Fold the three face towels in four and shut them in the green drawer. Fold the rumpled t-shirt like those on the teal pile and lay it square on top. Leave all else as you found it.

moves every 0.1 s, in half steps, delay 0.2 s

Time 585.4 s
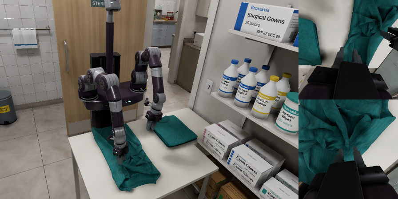C528 R489736480511599501460506409032e464615501 L527701521486599496415486450028e518590563

R500514502
R500516502
R500518502
R500518502498498500500
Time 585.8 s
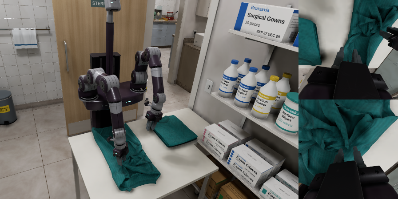C528 R489738480511599502460506409032e464617501 L527701521486599496415486450028e518590563

R500518502
R500516502500500500500
R500512502
R498508502
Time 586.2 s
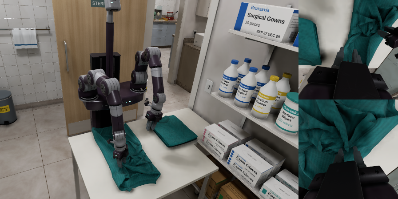C528 R489743480511599501461505408032e465622500 L527701521486599496415486450028e518590563

hold
R500500500
hold
hold
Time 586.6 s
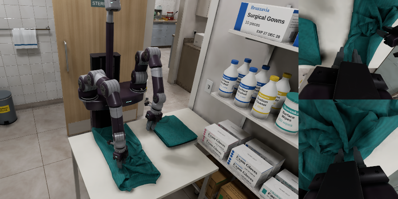C528 R489744480511599501461505408032e465623500 L527701521486599496415486450028e518590563

R498498502500500500468
hold
hold
R500498502
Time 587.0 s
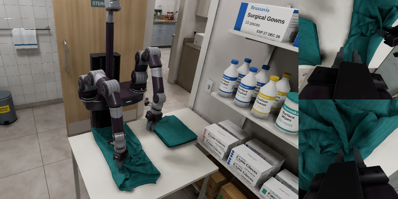C528 R489744480511599501461505408002e465623500 L527701521486599496415486450028e518590563

hold
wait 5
R498492500500498500500
R499484496500496500500
R499478494500494500500
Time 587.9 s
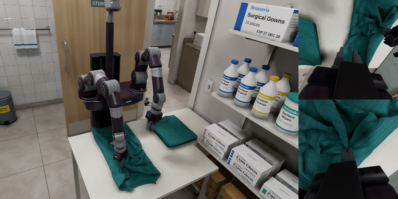C528 R489744480511599501461505408002e465623500 L527701521486599496415486450028e518590563

R499472494500492498500
R500472492500492498500
R500474492500492500500
R498482491500492500500
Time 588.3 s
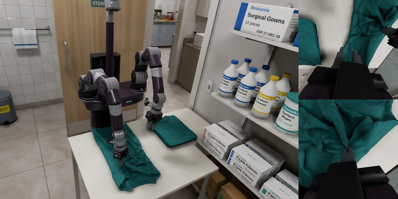C528 R489738478511599502466506406002e463618500 L527701521486599496415486450028e518590563

R498490487498492500500
R499496486498490500500
R499502484500488500500
R500506480500486500500
